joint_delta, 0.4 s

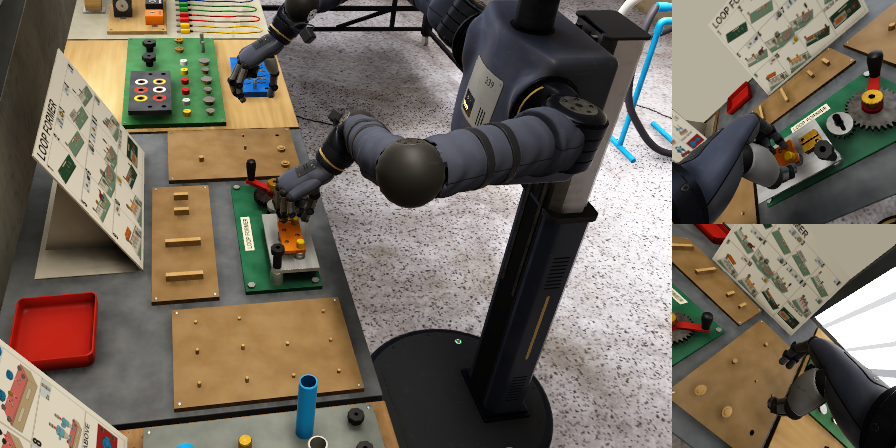R joints 117 80 -122 118 70 -51 36, 500 -346 142, 0 0 -100, 99 16 0, 52, tips 15 13 125, 23 80 125, 7 81 126, -10 40 66, -22 39 60. L joints 96 25 -111 121 47 -78 105, 472 38 77, 0 0 -100, -100 1 0, 13, tips 15 -27 124, 15 -66 125, 7 -44 75, -10 -40 66, -21 -39 59. Torso joints 709. Base. Camera 685 1109 890, -21 -77 -60, -97 21 8

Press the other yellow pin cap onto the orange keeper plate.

Rt500500500i500500500m500500500r500500500l500500500 L497499498499497500502499t500497500i500501500m500500500r500500500l501500500 B500500500
